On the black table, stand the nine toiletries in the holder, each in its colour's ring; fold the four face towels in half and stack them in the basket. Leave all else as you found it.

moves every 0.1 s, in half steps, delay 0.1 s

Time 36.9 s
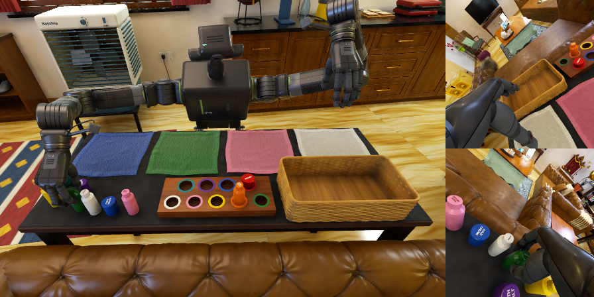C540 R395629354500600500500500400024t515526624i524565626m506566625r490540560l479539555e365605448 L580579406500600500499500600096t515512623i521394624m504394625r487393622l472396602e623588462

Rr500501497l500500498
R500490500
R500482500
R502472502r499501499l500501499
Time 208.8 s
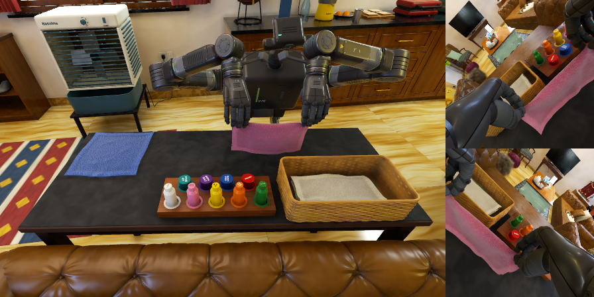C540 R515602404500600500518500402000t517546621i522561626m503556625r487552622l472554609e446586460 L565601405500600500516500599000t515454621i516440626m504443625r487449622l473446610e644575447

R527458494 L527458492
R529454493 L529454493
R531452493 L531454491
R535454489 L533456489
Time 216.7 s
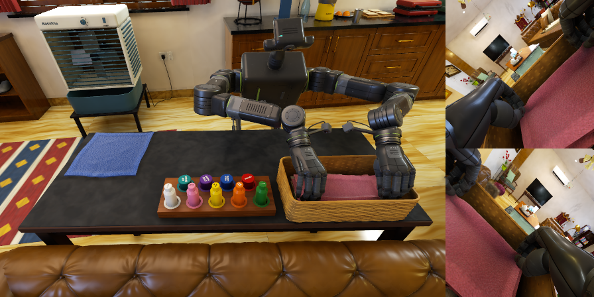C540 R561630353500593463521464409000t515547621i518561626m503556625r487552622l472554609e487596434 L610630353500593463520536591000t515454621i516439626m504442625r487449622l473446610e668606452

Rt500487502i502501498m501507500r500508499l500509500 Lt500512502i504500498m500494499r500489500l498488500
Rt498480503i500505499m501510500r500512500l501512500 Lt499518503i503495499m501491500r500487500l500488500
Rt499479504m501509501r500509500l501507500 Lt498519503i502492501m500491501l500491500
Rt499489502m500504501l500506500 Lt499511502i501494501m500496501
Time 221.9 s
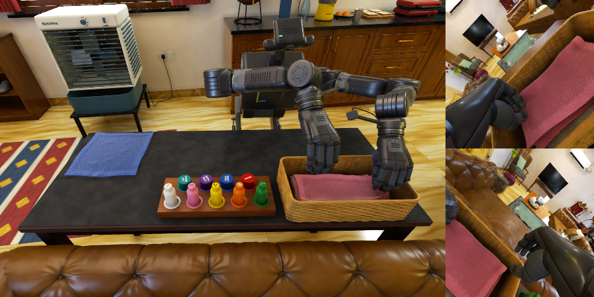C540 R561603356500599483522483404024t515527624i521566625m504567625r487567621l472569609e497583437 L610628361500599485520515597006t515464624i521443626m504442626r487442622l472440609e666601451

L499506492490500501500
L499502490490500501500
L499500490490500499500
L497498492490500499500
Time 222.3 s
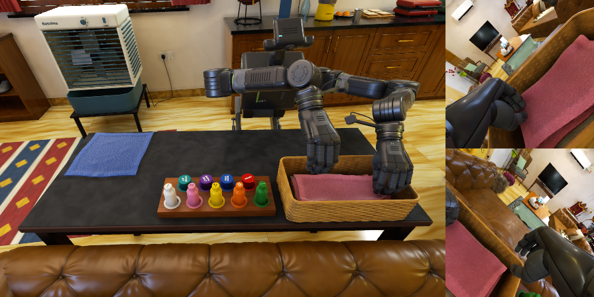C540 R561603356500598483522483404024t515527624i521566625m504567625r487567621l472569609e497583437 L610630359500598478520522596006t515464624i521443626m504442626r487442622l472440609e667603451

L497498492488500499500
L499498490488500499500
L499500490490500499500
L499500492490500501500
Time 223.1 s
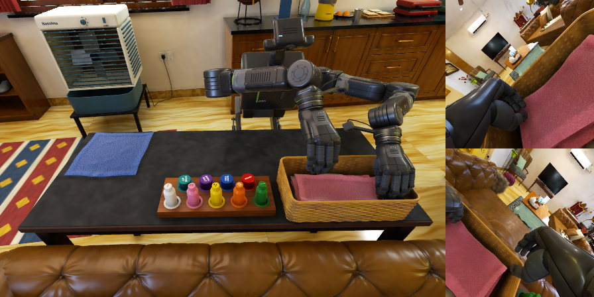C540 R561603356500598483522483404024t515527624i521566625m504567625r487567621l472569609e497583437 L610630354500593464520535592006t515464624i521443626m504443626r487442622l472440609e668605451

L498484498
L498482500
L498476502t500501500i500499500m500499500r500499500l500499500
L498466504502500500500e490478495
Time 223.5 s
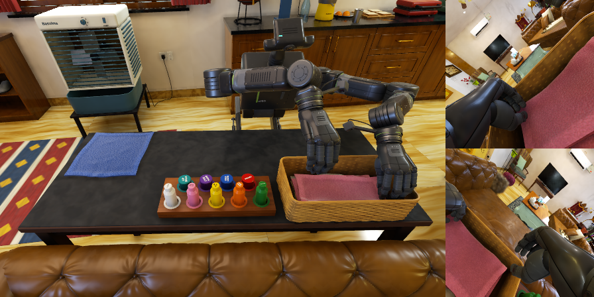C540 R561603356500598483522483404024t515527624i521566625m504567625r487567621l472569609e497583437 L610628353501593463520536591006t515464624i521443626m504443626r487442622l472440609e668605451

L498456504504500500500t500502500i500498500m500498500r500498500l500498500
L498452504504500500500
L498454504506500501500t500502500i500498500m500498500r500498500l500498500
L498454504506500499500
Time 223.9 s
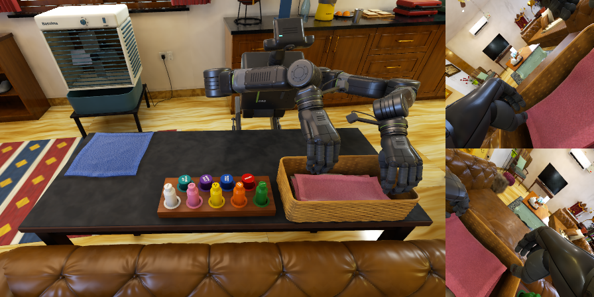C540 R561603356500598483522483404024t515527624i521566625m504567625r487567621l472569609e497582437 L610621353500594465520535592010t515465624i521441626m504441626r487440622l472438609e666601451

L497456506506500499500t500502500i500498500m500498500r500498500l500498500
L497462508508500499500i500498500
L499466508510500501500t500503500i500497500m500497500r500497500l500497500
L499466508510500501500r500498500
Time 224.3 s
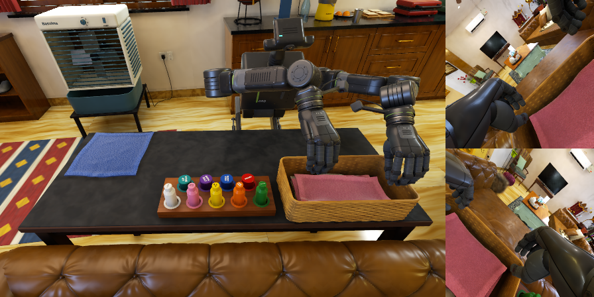C540 R561603356500598483522483404024t515527624i521566625m504567625r487567621l472569609e497583437 L610613354501595469520530593014t515468624i521439626m504439626r487438622l472436609e664597450

L499466510510500501500t500503500i500497500m500497500r500497500l500497500
L497468510512500499500
L499468510512500499500t501503500i500497500m500498500r500497500l500497500
L497468510512500499500
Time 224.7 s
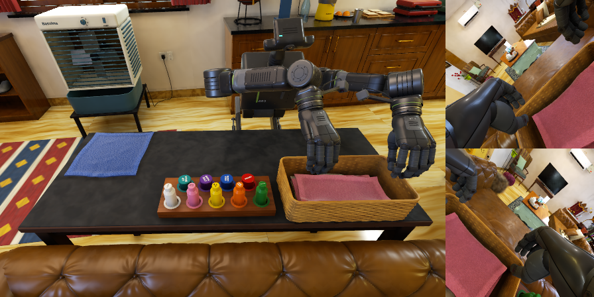C540 R561603356500598483522483404024t515527624i521566625m504567625r487567621l472569609e497583437 L610607355500597476520523595020t514471624i521436626m504435626r487435622l472433609e661593449

L497472508t500501500
L497484506504500500500
hold
hold
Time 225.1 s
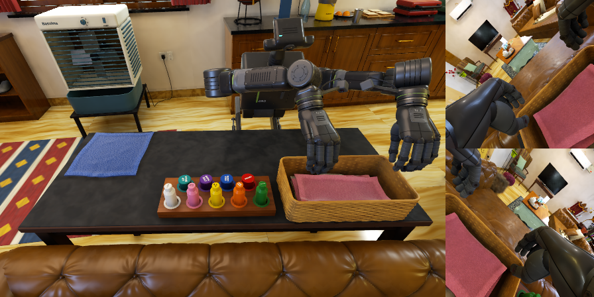C540 R561603356500598483522483404024t515527624i521566625m504567625r487567621l472569609e497582437 L610603357500598482520517596024t515473624i521434626m504434626r487433622l472431609e658590448

hold
L498496502
B500497500
B500491500
B500483500
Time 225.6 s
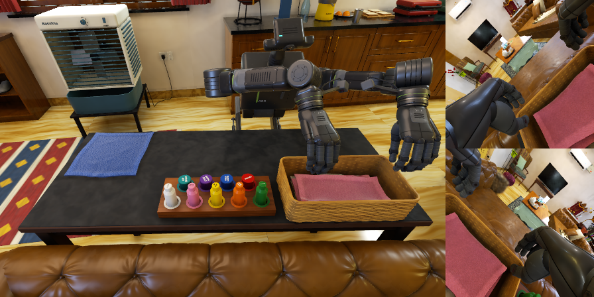C540 R561603356500598483522483404024t515527624i521566625m504567625r487567621l472569609e497583437 L610603357500598483520517596024t515473624i521433626m504434626r487433622l472431609e658590448

B500475500
B501468500
B501463500
B500457500
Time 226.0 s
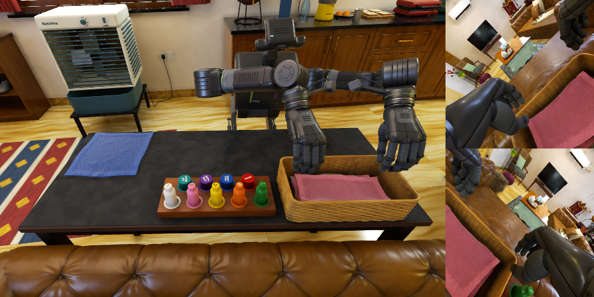C540 R551603356500598483522483404024t515527624i521566625m504567625r487567621l472569609e486583437 L600603357500598483520517596024t515473624i521433626m504434626r487433622l472431609e648590447

B500452500
B501447500
B501441500
B501438500
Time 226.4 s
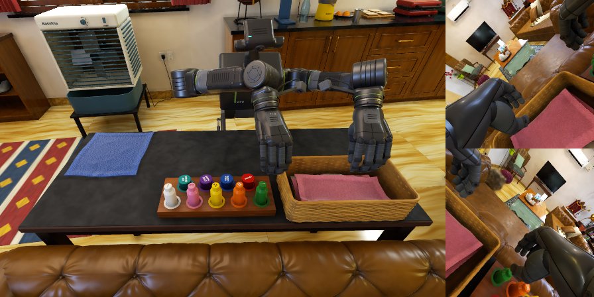C540 R531603356500598483522483404024t515527624i521566625m504567625r487567621l472569609e466582436 L580603356500598482520517596024t515473624i521433626m504434626r487433622l472431609e627590447

B501433500
B501431501
B501429501
B501428500
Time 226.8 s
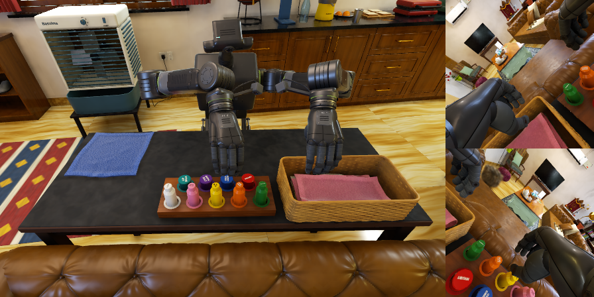C540 R503603355500598483522483404024t515527624i521566625m504567625r487567621l472569609e438583436 L552603356500598483520517596024t515473624i521433626m504434626r487433622l472431609e599590447

B501427500
B501427500
B501426501
B500429500
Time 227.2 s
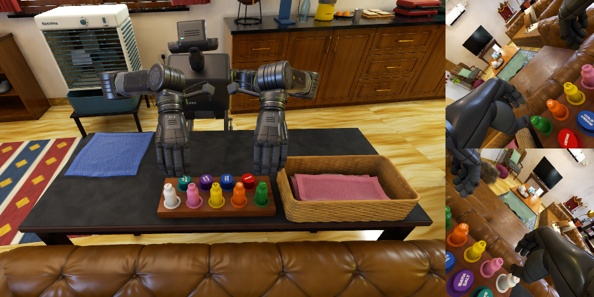C540 R472603355500598483522483404024t515527624i521566625m504567625r487567621l472569609e407583435 L521603355500598483520517596024t515473624i521433626m504434626r487433622l472431609e568590446

B500430500
B500431499
B502434501
B502439500
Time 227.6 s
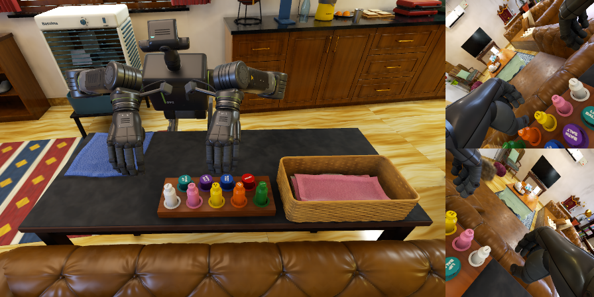C540 R444603354499599483522484404024t515527624i521566625m504567625r487567621l472569609e376583434 L493604355499599483519517597024t515473624i521433626m504434626r487433622l472431609e537590445

B501445500
B500450501
R502506500500500500500 B500456501
B500462500
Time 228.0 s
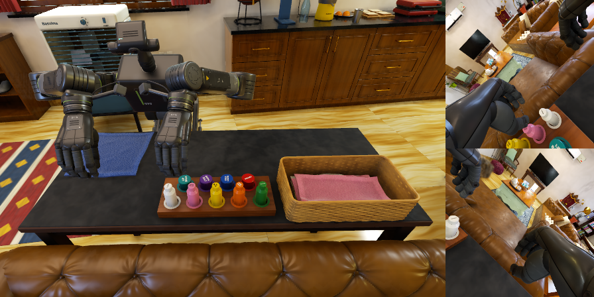C540 R418602354500598482522483404024t515527624i521566625m504567625r487567621l472569609e350583434 L466602355500598482520517597024t515473624i521433626m504434626r487433622l472431609e512589445

B501468500
B501473500
B500480500
R498502504 B500487500
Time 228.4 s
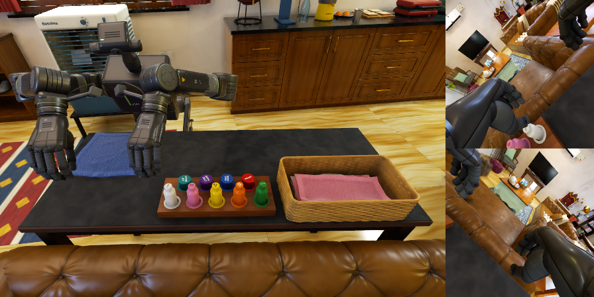C540 R403603353500598482522483404024t515527624i521566625m504567625r487567621l472569609e336583433 L452602354500598483520517597024t515473624i521433626m504434626r487433622l472431609e497589444

hold
hold
hold
hold
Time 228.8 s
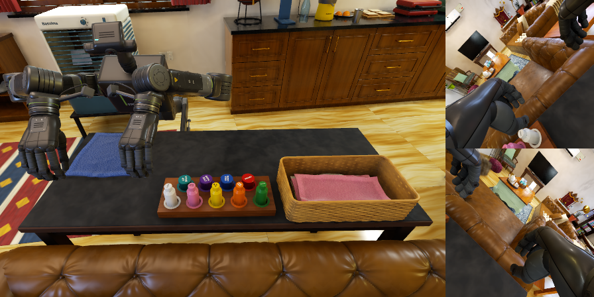C540 R400603353500598483522483404024t515527624i521566625m504567625r487567621l472569609e332583433 L449603354500598483520517597024t515473624i521433626m504434626r487433622l472431609e494589444

hold
hold
hold
hold
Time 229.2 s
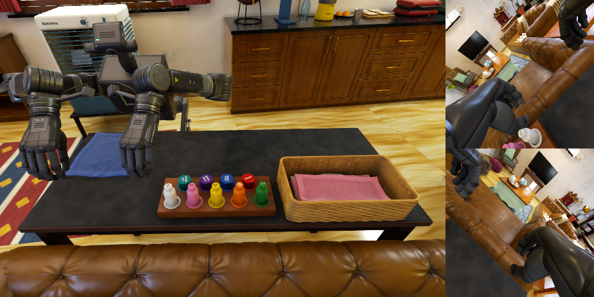C540 R400603353500598483522483404024t515527624i521566625m504567625r487567621l472569609e332583433 L449602354500598483520517597024t515473624i521433626m504434626r487433622l472431609e494589444

R493502511t500499500i500501500m500501500r500501500l500501500 L495500510t500501500i500499500m500498500r500499500l500499500
R488502519t500498500i500502500m500502500r500502500l500502500 L490500517t500502500i500498500m500497500r500498500l500498500
R481500528r500502500 L483498529
R481500536t500498500i500502500m500502500r500503500l500502500 L479500536t500502500i500498500m500498500r500498500l500498500
R474500544502500500500t500498500r500502500 L476500544502500500500t500502500
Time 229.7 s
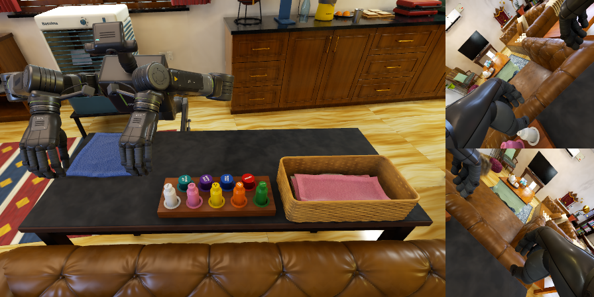C540 R398603356500598482522483404027t515526624i521568625m504568626r487568621l472571609e328583434 L447602357500598482520517597027t515474624i521432626m504432626r487431622l472429609e495589445

R471502552504502500500t500498500i500502500m500502500r500502500l501502500 L473500552504500500500t500503500i500498500m500498500r500498500l500498500
R466500561508502499500t500498500 L466500559508498501500
R461500569508502499500t500498500i500502500m500502500r500502500l500502500 L462500567508498499500t500502500i500498500m500498500r500498500l500498500
R455500574510502499500t500498500i500502500 L457500574510498499500t500502500e517492514
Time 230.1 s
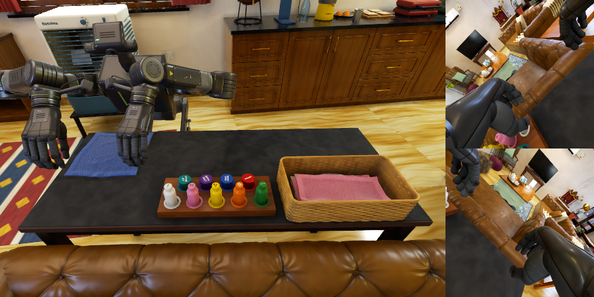C540 R393603366500599485521485403032t515524624i521570625m504570626r487571621l473573609e319582436 L442602366500599485519515597032t515477624i521430626m504429626r487429622l472427609e498589447

R452502580512502501500t500498500i500502500m500502500r500502500l500502500 L454500580512500501500i500498500m500498500r500498500l500498500e512488517
R452500584514502501500 L454500582512498501500t501502500
R454500584512502499500t500498500i500502500m500502500r500502500l500502500 L454500582512498501500t501502500i500498500m500498500r500498500l500498500
R452502582512502499500l500502500 L454502582512498499500t500502500l500498500
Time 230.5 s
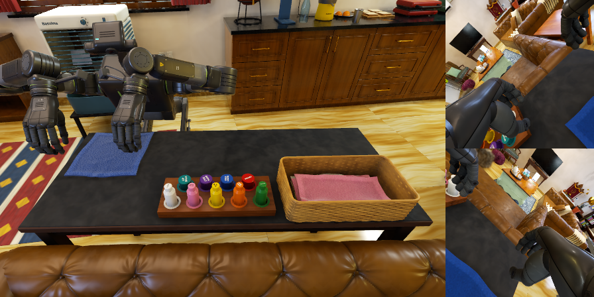C540 R384602381500600492520492402036t515522624i521572625m504573626r487573622l473575609e307581442 L434602382500600492518508598036t515479624i521428626m504427626r487427622l472425609e498585449

R452504582512502499500t501498500i500502500m500502500r500502500l500502500 L454502582512500499500t500502500i500498500m500498500r500498500l500498500
R454508584508502501500t501498500l500502500 L456508584t500502500i500498500l500498500e509492511
R458518584506502501500t500498500i500502500m500502500r500502500 L458518584506500501500t500502500m500498500r500498500e513494513
R464534579i500501500r500501500 L466536579
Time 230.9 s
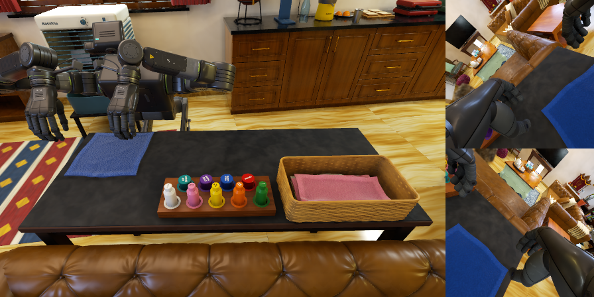C540 R375603398500600498518498402040t515519624i521575625m504575626r487575622l472577609e296581448 L425603398500600498517502599041t515481624i521425626m504425626r487425622l472423609e497582449

R471554572t500499500 L473556570
R482570561 L484570559
R491580551e492514501 L491578549
R496582540e499518492 L496580540
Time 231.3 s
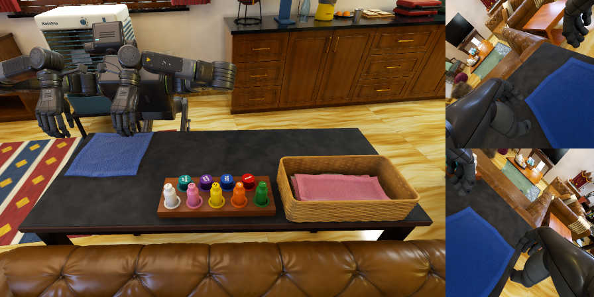C540 R370612412500600499518499402043t515518624i521576625m504576626r487576622l472578609e287586453 L420613413500600499517501599043t515482624i521425626m504424626r487423622l472422609e498583449

R497578532e503520486 L497578532
R498570522e506518482 L498570520
R499564514 L497564512
R497554506 L498552504e522532506
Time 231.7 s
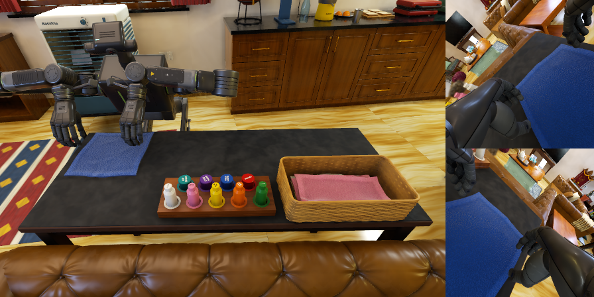C540 R370628419500600499518499402043t515518624i521576625m504576626r487576622l472578609e284591454 L420628419500600500517500599043t515482624i521425626m504424626r487423622l472422609e500589449

R498544502 L498542504e521522510
R498534502 L498532502
R498528502 L498526502
L498514500
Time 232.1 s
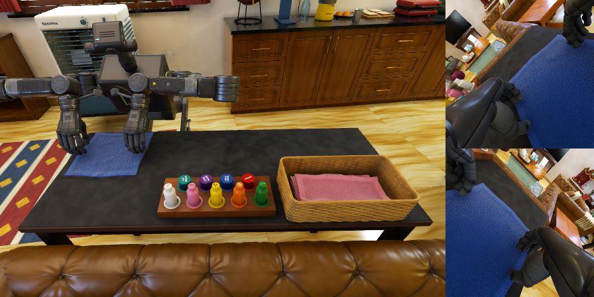C540 R370637419500600500518500402043t515518624i521576625m504576626r487576622l472578609e284594453 L420637419500600500517500599043t515482624i521425626m504424626r487423622l472422609e501593448

hold
hold
hold
hold
R496504500 L498504500
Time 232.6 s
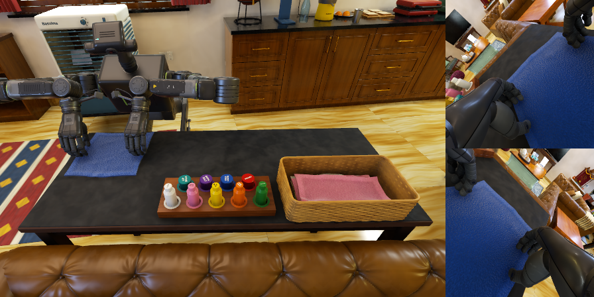C540 R370639419500600500518500402043t515518624i521576625m504576626r487576622l472578609e284595453 L420639419500600500517500599043t515482624i521425626m504424626r487423622l472422609e501594447

R496506500
L498504502
hold
hold
hold
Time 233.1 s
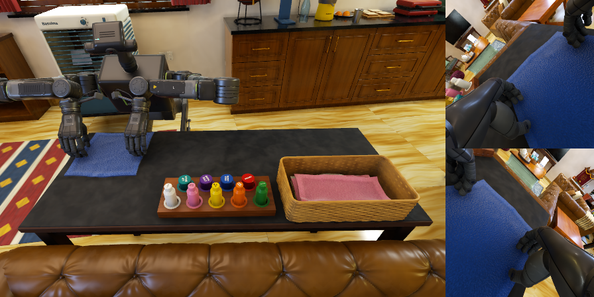C540 R370639419500600500518500402043t515518624i521576625m504576626r487576622l472578609e283596453 L420639419500600500517500599043t515482624i521425626m504424626r487423622l472422609e501594447

R498502502 L496502502
R498506502 L496504502
R498508502 L498506502
R498510502 L498508502
R498510502 L498508502
L498508502
